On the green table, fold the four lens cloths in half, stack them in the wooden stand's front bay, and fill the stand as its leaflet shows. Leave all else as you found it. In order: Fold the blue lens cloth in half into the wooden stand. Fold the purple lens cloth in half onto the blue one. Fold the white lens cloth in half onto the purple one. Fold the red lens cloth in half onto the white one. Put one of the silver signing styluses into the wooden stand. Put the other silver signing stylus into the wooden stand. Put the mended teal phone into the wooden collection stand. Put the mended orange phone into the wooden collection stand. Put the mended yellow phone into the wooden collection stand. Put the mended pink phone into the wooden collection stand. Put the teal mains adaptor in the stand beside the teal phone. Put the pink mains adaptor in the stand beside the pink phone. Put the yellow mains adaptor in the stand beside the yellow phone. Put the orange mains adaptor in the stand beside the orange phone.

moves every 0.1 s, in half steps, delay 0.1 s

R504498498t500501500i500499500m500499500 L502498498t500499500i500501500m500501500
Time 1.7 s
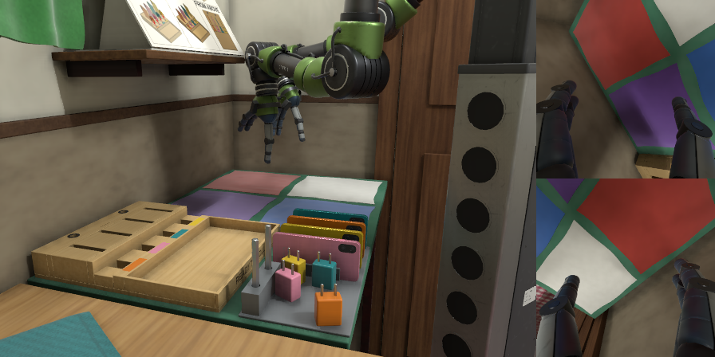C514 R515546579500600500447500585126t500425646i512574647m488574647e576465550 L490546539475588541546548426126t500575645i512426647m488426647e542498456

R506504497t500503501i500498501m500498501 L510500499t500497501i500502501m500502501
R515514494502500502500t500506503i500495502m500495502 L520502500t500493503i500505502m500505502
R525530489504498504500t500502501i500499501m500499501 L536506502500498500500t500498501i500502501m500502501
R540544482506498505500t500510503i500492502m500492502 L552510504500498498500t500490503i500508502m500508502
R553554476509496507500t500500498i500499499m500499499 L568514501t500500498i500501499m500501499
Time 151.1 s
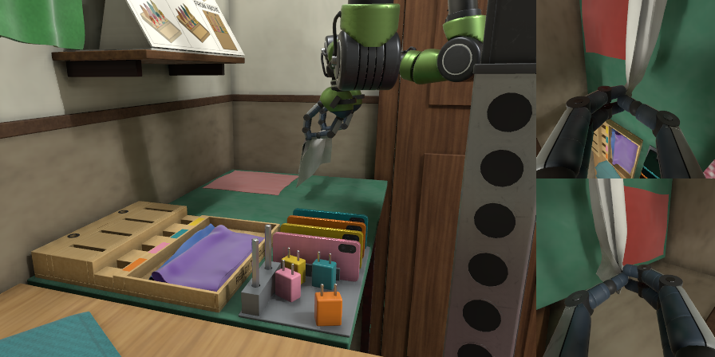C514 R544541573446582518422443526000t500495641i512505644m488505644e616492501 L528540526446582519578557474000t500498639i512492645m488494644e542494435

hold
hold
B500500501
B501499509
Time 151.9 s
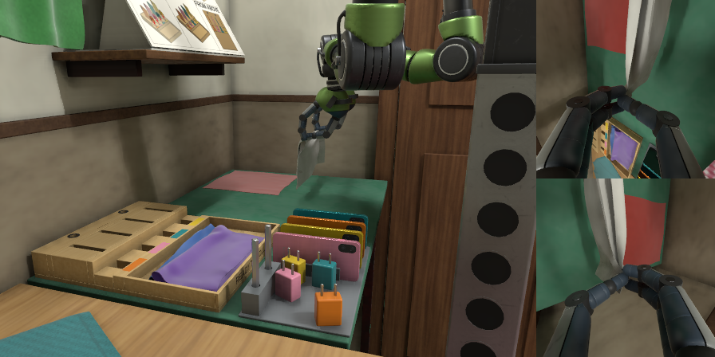C514 R535540570445582514420443520000t500495641i512505644m488505644e611492506 L523540523444582514580557480000t500498639i512492645m488494644e545494432

B506491568
B506491571
B506491570
B505492566
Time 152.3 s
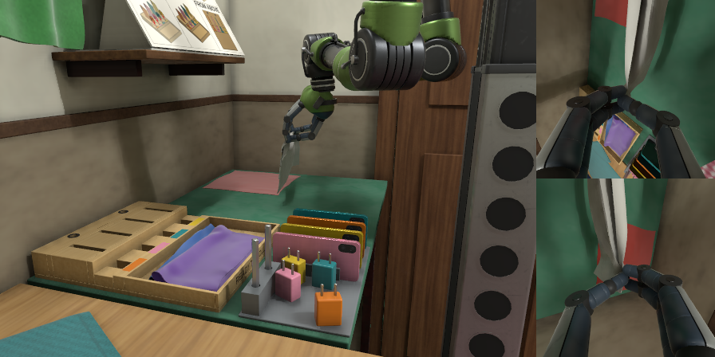C514 R513541562443582502418443503000t500495641i512504643m488504644e601492515 L511540513443582502582557497000t500498639i512492644m488495644e551494428

L502498496 B504493558
B504494547
B503495535
B501497520
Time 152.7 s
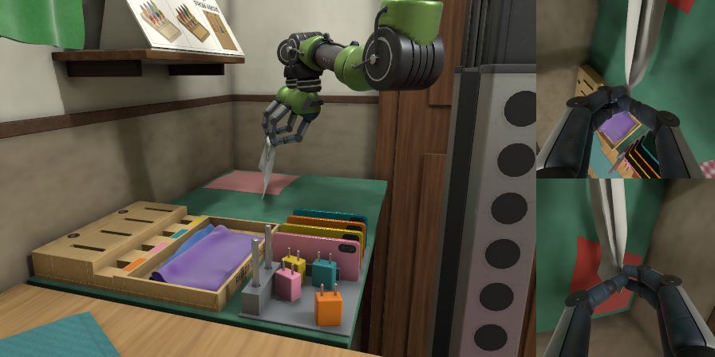C514 R498541551444582493418443489000t500495641i512504643m488504644e593492519 L504540503443582493581557510000t500498639i512493644m488495644e556494426

hold
hold
hold
hold
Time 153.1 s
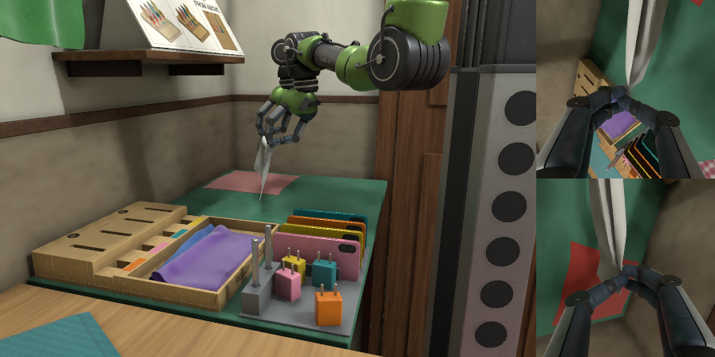C514 R496541550444582491419443488000t500495641i512504643m488504644e592492519 L503540502443582492581557512000t500498639i512493644m488495644e557494426

hold
hold
R503498488500504500500 L497498490500504500500
R509496475500510500500 L492498477500510500500
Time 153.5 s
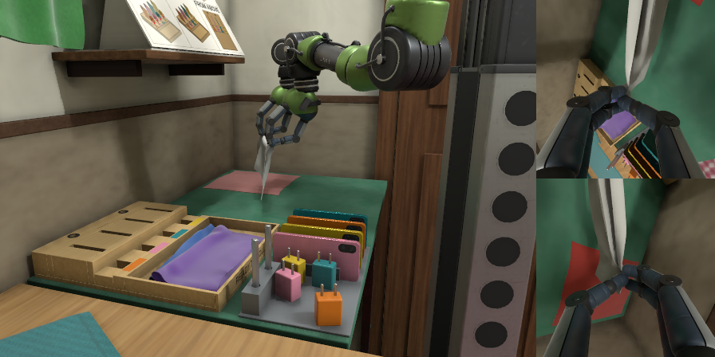C514 R496541550444582492419443488000t500495641i512504643m488504644e592492519 L503540502443582492581557512000t500498639i512493644m488495644e557494426

R513494455500518500500 L485496456500516500500
R517494437500524502500 L478494441500524500500
R519492422500528502500 L474492427500530500500
R522492410500532502500 L471492414500532502500
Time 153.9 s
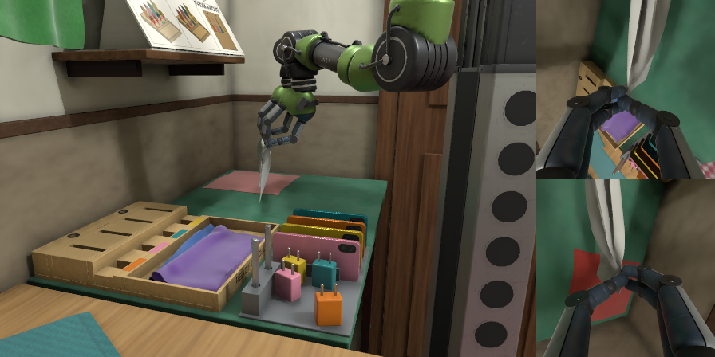C514 R497540543443582497418443496000t500495641i512504643m488504644e598491521 L500540495443582497582557504000t500498639i512493644m488495644e560494420

R520492404500534500500 L470492408500534502500
R519492401500532500500 L468494406500532502500
R517494401498530500500 L468494406500530502500
R513494401498528502500 L468494406500528500500
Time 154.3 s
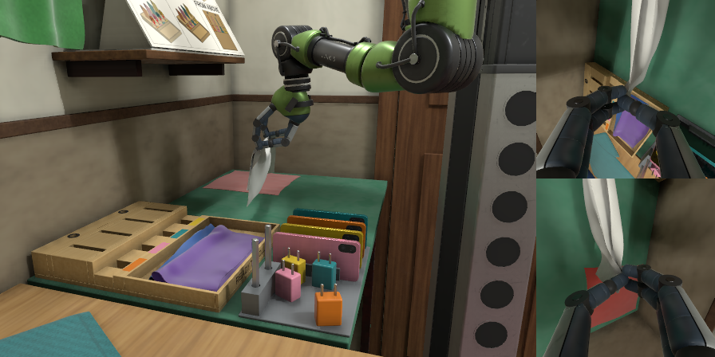C514 R500539528443582509419443511000t500495641i512504644m488504644e603489530 L495539481443582508581557489000t500498639i512492644m488495643e567494411

R509494402498524502500m500485493 L470494404500524500500
R507494402498522500500 L470494404498520502500
R503496402498516500500 L470496404498516502500
R498496403498512500500t500516491 L470498406498512502500
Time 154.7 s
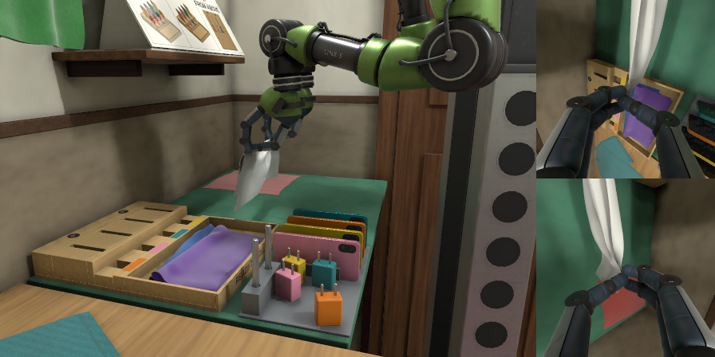C514 R501538512445582516421442522000t500495641i512504644m488504644e598490537 L489538466445582516579557478000t500498639i512492644m488495643e574493408

R492498405m500485492 L470498406
R488498404498504500500 L472498404
R484500402 L472498402
R481500401 L474500403
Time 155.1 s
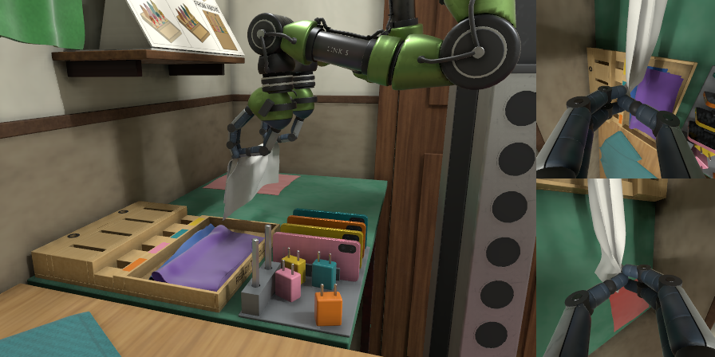C514 R500538497445582518422442526000t500495641i512504644m488503644e587493536 L484538451446582519578557474000t500498639i512493644m488495643e579492410

R479500401 L475500401
R477498401 L477500401
R479498401 L481498399500500500500
R479498401 L482498402
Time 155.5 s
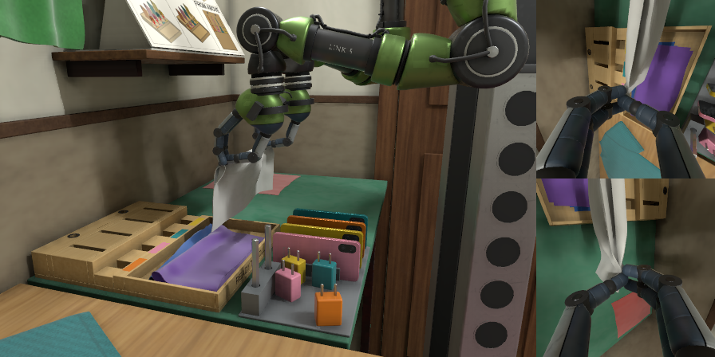C514 R496538481445582518422442526000t500495641i512504644m488503644e576494530 L480538435446582519578557474000t500498639i512493644m488495643e581492415

R482498406500500500500 L486498404
R486498408 L490500408
R496502411 L498504411
R507508412498500498500 L507508414496500500500
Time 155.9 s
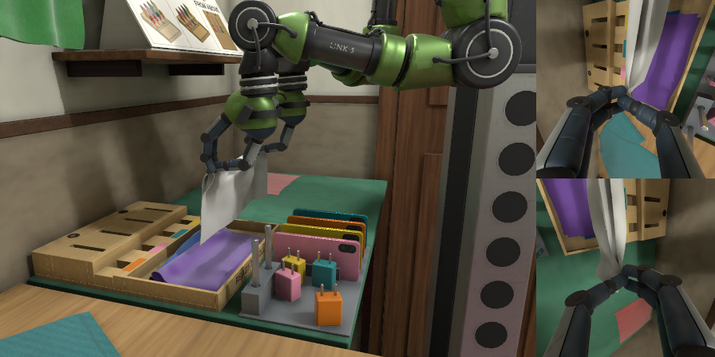C514 R492538465445582519422442526000t500495641i512504644m488503644e567494521 L477538419446582519578557474000t500498639i512493644m488495643e579492419

R521514420496500496500 L521514420496500498500
R530518429 L530518429496500496500
R530518443496500496500 L532518443
R527514459498498496500 L527514459496498496500
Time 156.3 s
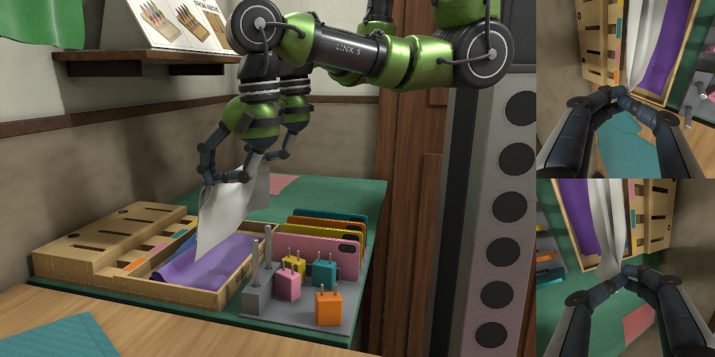C514 R495540452447583518422444527000t500495641i512504644m488503644e564493514 L480540406447583519579556474000t500498639i512493644m488495643e579492422

R519510476 L519508476
L509504489
Lt500487492
hold
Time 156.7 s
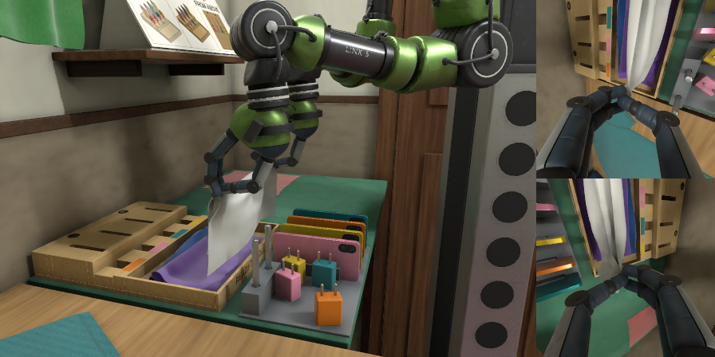C514 R498542448448584518420445526000t500495641i512504644m488503644e563492513 L482542402448584517580555474000t500498639i512493644m488495643e579492423

hold
R502498502
hold
hold
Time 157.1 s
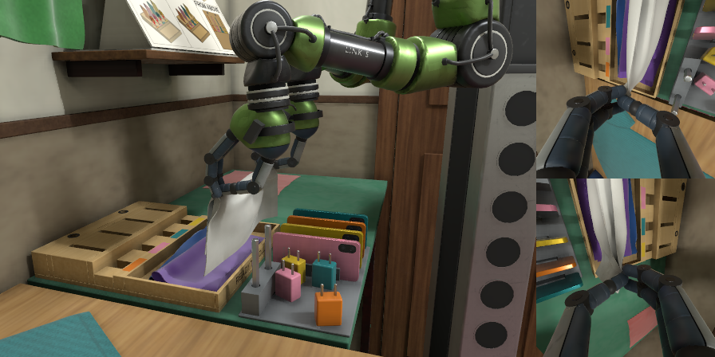C514 R498542448448584517420445526000t500495641i512504644m488503644e563492513 L482542402448584517580554474000t500498639i512493644m488495643e579492423

R502498504 L504498502
hold
hold
L502498502
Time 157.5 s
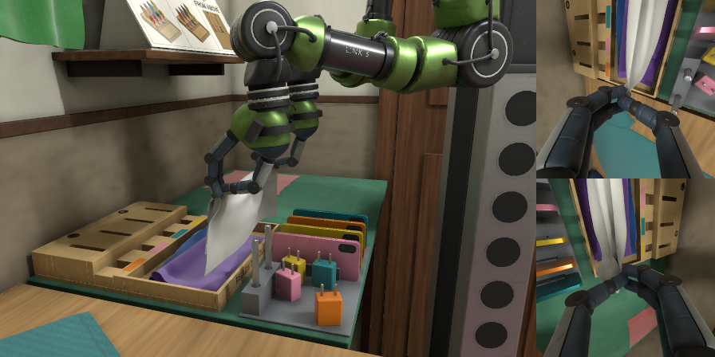C514 R498542448448584517420445526000t500495641i512504644m488503644e563492513 L482542402448584517580554474000t500498639i512493644m488495643e579492423

hold
hold
hold
hold
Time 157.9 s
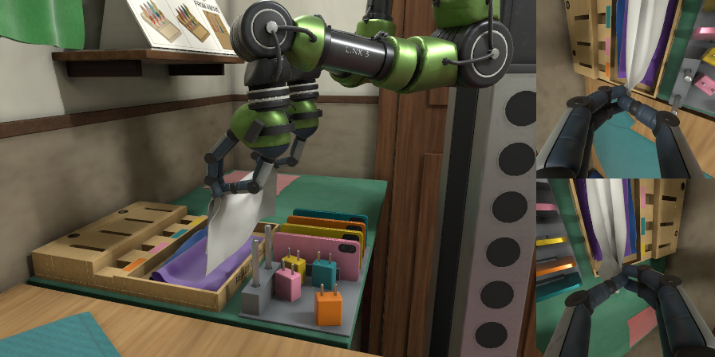C514 R498542448448584517420445526000t500495641i512504644m488503644e563492513 L482542402448584517580554474000t500498639i512493644m488495643e579492423

hold
L504498500
R506498499498502500500 L508498497
R509498493498502498500 L513498491500500498500
R511500487498502496500 L518500486500500496500
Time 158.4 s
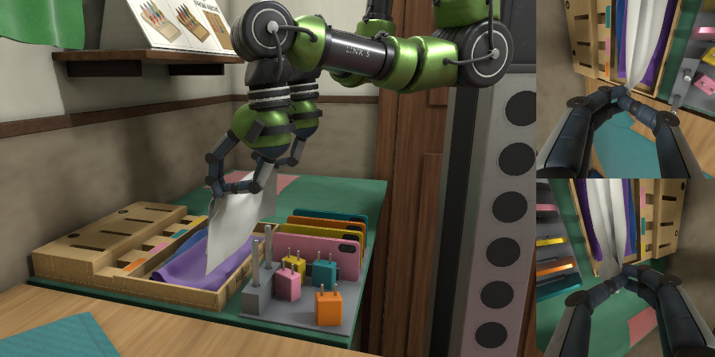C514 R498542448449584517420446527000t500495641i512504644m488503644e563492513 L483542401449584517580554474000t500498639i512493644m488495643e580492423

R512502483499500494500 L522500480499502494500
R510504483497500494500 L520502478
R508506485497500494500 L518506482497500494500
R503512490497500494500 L509510489
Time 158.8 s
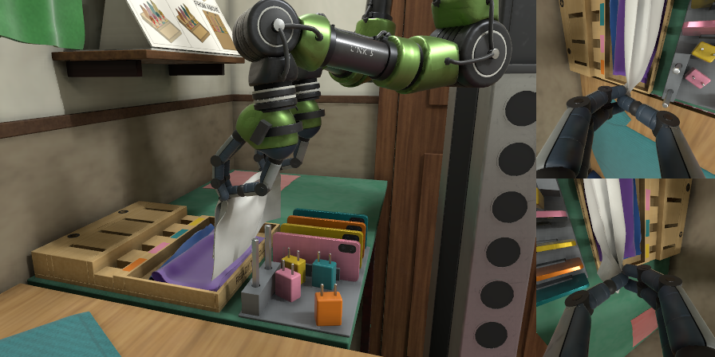C514 R499543445452586516419449528000t500495641i512504644m488503644e562492511 L486543398451586517581552473000t500498639i512493644m488495643e579492424

R498516498 L500516496497500494500
R492522503498500496500 L492522503
R487526507 L485526506498500496500
R483526508498500496500 L481526508
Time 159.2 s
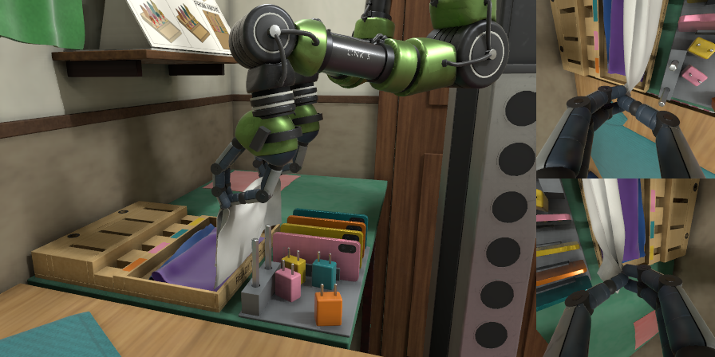C514 R498546445454587516417451528000t500495641i512504644m488503644e561492510 L485546398454587516583549472000t500498639i512493644m488495643e577493423

R481524510 L477522510498500498500
R479522510 L475520511498500498500
R479520510 L475518511
R479520510500500498500 L475518511500500498500
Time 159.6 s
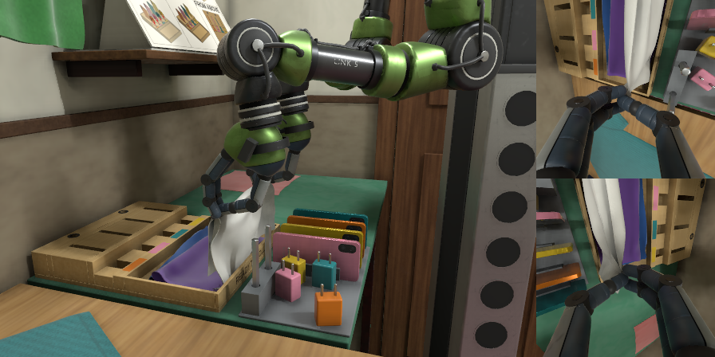C514 R495550446455588515417453528000t500495641i512504644m488503644e559491510 L481550399455588515583548472000t500498639i512493644m488495643e574493421

R479518510 L475520511
R479518510498500498500 L475518509
R479520510 L475520509
R479520510 L475520511498500498500
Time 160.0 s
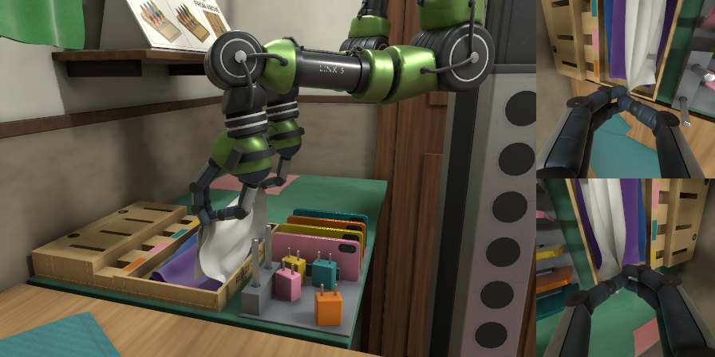C514 R491553447456589515416454529000t500495641i512504644m488503644e557491509 L477553400456588515584547472000t500498639i512493644m488495643e570494420

R477520510 L475518511
R477520510 L475520509
R477520510 L475520509
R477520510500500498500 L475520509
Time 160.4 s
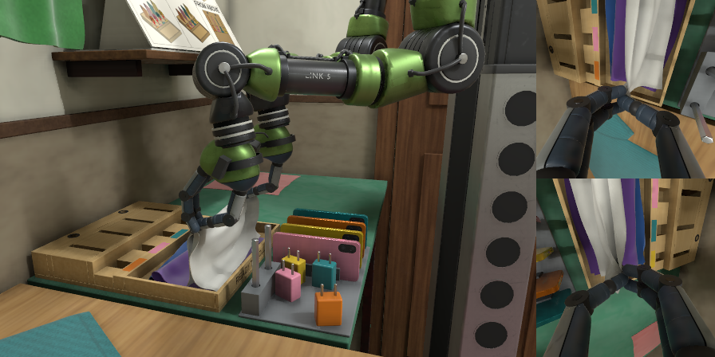C514 R487557448456589514416454529000t500495641i512504644m488503644e555490508 L472557402456589515584546472000t500498639i512493644m488495643e566494418

R477520510 L477520510500500498500
R479520510 L477520512
R479522510498500498500 L477520512
R479522510 L477520512
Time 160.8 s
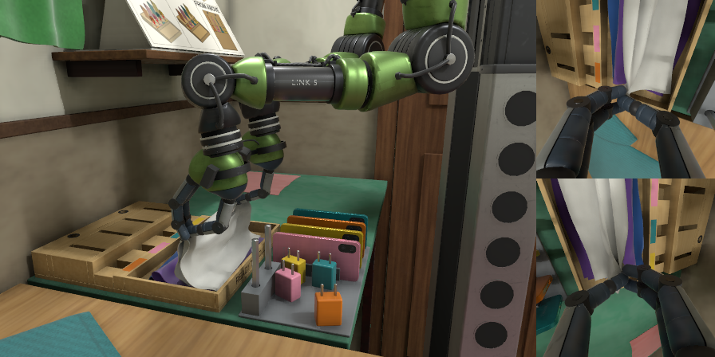C514 R483561450458589515415455529000t500495641i512504644m488503644e553490507 L468561403457589515585545472000t500498639i512493644m488495643e561494417

R479522510 L477520510498500498500
R479522510498500498500 L477522510
R479522510 L475522509498500498500
R479520510498500498500 L477522510
